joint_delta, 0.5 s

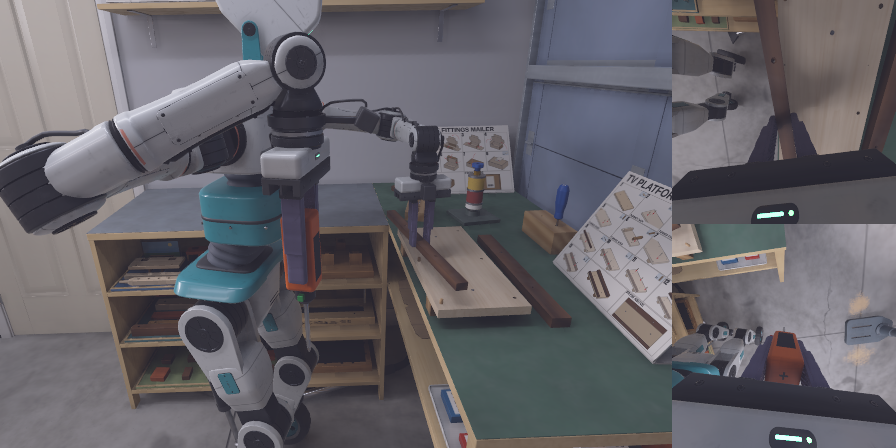R joints 102 92 -74 122 -75 113 34, 298 -421 283, 0 0 -100, -1 -100 0, 42. L joints 79 29 -84 102 81 -92 7, 437 96 110, 0 0 -100, 91 42 0, 25. Torso joints 387. Base. Camera 463 -907 542, -22 91 -36, 97 23 -2

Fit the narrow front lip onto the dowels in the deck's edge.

R501500501500501502501490 L489490488482487515428475 B500500500
